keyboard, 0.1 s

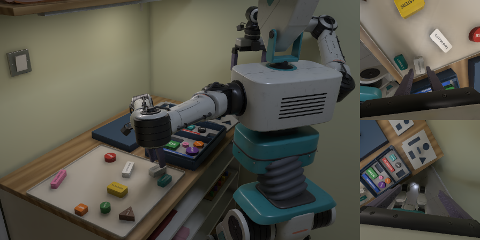R 302 429 1369, 0 100 0, 94 0 33, 128. L -69 667 1054, 18 97 18, -70 0 72, 43. Base. Camera 1523, 1 42 91, 100 -2 0

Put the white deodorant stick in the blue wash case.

L> d1 f4 w1
